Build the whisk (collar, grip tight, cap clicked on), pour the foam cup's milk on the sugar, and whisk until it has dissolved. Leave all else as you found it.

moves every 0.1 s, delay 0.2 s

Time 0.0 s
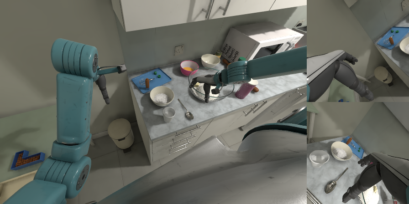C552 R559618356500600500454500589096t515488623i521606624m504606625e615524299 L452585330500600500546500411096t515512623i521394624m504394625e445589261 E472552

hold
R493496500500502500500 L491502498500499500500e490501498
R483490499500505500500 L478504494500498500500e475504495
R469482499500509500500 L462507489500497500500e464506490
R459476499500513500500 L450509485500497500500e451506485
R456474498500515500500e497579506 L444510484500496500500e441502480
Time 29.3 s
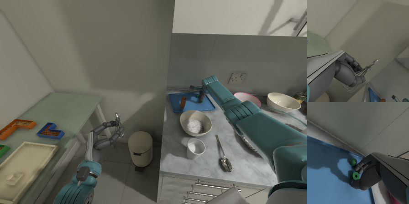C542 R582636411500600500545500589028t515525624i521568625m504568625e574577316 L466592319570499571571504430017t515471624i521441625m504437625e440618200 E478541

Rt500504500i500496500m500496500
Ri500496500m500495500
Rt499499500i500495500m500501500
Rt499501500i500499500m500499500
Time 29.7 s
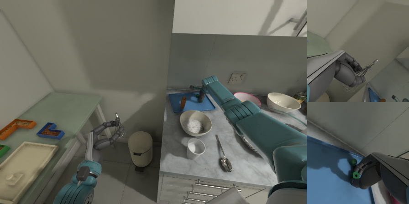C542 R582636411500600500545500589021t516528624i521564625m504564625e574577316 L466592319570499571571504430017t515471624i521441625m504437625e440618200 E478541

Rt500506499i500498499m500499499
Rt501511498i500497499m500496499
Rt501509498m500497499
Rt501508498i500496499m500496499
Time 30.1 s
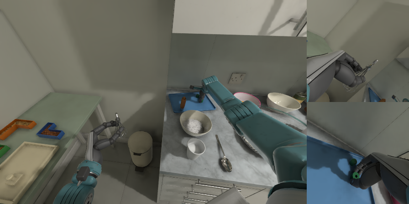C542 R582636411500600500545500589020t515528625i521562625m504564625e574577316 L466592319570499571571504430017t515471624i521441625m504437625e440618200 E478541

hold
hold
hold
hold
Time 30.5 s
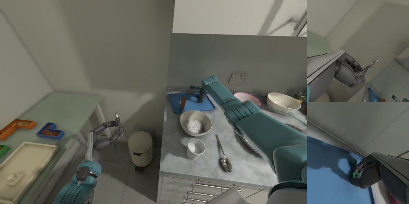C542 R582636411500600500545500589019t516529624i521562625m504563626e574577316 L466592319570499571571504430017t515471624i521441625m504437625e440618200 E478541

hold
R500485500 L500506499
R500468500500499500500 L500513498499500500500
R499451499500493500500 L501519496498500499500
R495443496500487500500e525489496 L501523495498501499500
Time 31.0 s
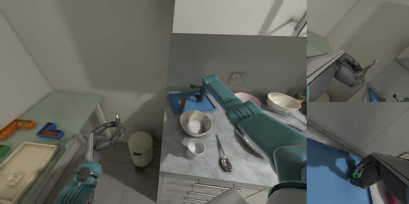C542 R582630410500600501544500590019t516529624i521562625m504563626e577577315 L466595318570500571571504430017t515471624i521441625m504437625e441618199 E478541

R482451482500482500500 L501526495498501499500
R467466466499478500500t500509498i499494498 L500526495497501499500
R458480456499476500500t500510497m500495498 L500526495497500499500
R455487453499476501500 L501525495498500499500
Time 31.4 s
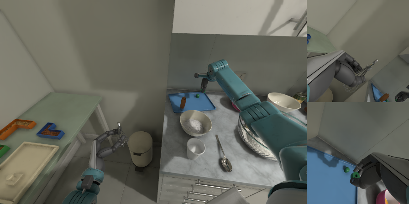C542 R572609401501600501517499599019t516529624i521562625m504563626e588577310 L466606316571501570570500429017t515471624i521441625m504437625e440618195 E478541

R454491452499476501500 L501519496498500499500
R454491452499476501500 L500512498
R454491452499477501500 L500506499
R453491452499477501500
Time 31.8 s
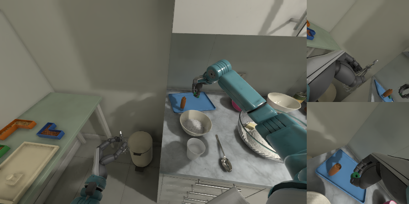C542 R553604381500600501483499599018t516529624i521562625m504563625e597580302 L467613315571502570570497429017t515471624i521441625m504437625e440617193 E478541

R453491453499477500500
R454490453499477500500 L500500500
R453490453499476501500
R453490452499476501500
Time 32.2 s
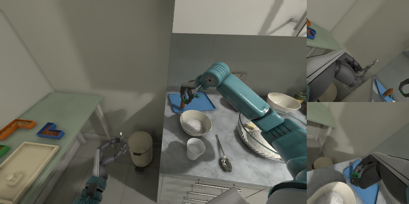C542 R536601364501600501456499590018t516529624i521562625m504563625e599581300 L467614315571502570570497429017t515471624i521441625m504437625e440617192 E478541

R453490452499477501500
R455491455499478501500
R465493466499483501500
R478495478499489500500
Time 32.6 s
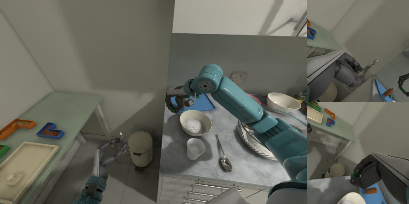C542 R515596342500600501426499568018t516529624i521562625m504563625e593584302 L467614315571502570570497429017t515471624i521441625m504437625e441617192 E478541

R490498489499494500500t499508498
Rt499507499i500496499m501496499
hold
hold
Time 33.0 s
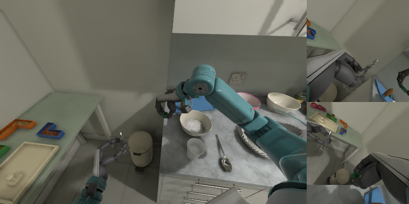C542 R511595338500600500421500562019t516529624i521562625m504563625e589584304 L467614315571502570570497429017t515471624i521441625m504437625e441617192 E478541

B500499496
B500496484
B499492468
B498489453
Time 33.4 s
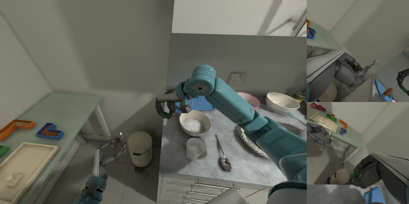C542 R511595338500600500421500562019t515529625i521562625m504563626e589584305 L467614315571502570570497429017t515471624i521441625m504437625e441617192 E478541

R501500500 B498486442
B498485435
B498484433
B498485436
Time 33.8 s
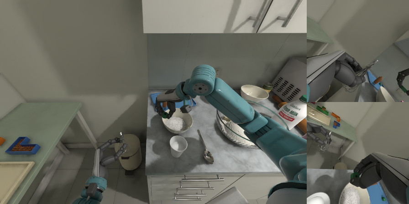C542 R511595338500600500422500562019t515529625i521562625m504563626e589584304 L467614315571502570570497429017t515471624i521441625m504437625e441617192 E478541

B498486443
B498489454
B499493469
B500497485
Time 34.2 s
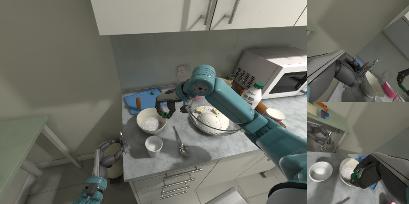C542 R511595338499600500421500562019t515529625i521562625m504563626e588584305 L467614315571502570571497429017t515471624i521441625m504437625e440617191 E478541

B504499497
B510499501
B512499501
hold
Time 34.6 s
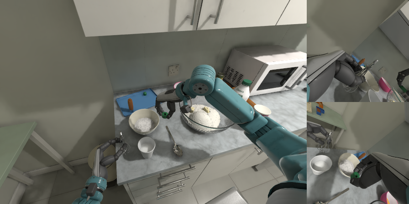C542 R511595338500600500422500562019t515529625i521562625m504563626e590585304 L467614315571502570571497429017t515471624i521441625m504437625e441617192 E478541

hold
hold
hold
hold
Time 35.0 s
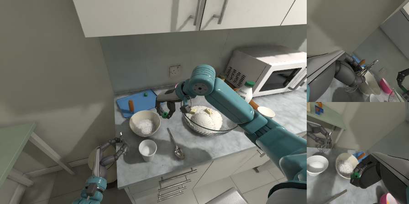C542 R511595338500600500421500562019t515529625i521562625m504563626e589584305 L467613315571502570570498429017t515471624i521441625m504437625e440617193 E478541

hold
hold
hold
hold
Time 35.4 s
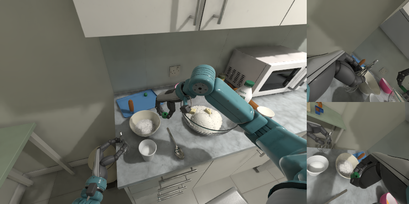C542 R511595338500600500421500562019t515529625i521562625m504563626e589584305 L467614315571502570570497429017t515471624i521441625m504437625e440617193 E478541

Rt501508498i500497499
hold
hold
R491499495500494500500 L501503500501500500500
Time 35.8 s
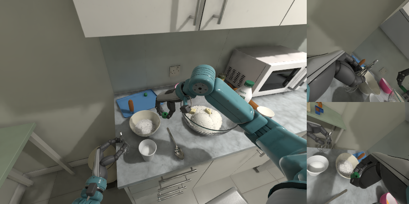C542 R511595338500600500422500562019t516529625i521562625m504563626e589584304 L467614315571502570570497429017t515471624i521441625m504437625e440617192 E478541

R481499490501487500500 L502506501502500500500
R471498484501480500500 L502509501503500500500
R465498481501476500500 L502510502503500500500
R462498479501473500500 L503511502503500499500
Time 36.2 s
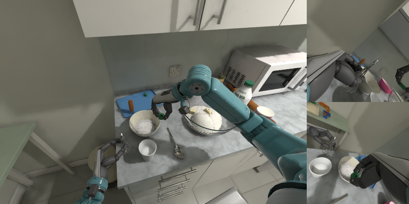C542 R504595334500600501412500548019t516529625i521562625m504563626e585585307 L467616315571500571571499429017t515471624i521441625m504437625e441617193 E478541

R461498478501473500500 L503511501
R460498478501473500500 L501510501501500500500
R459498477500474500500 L500508501
R456501476500476500500 L500506500501500500500
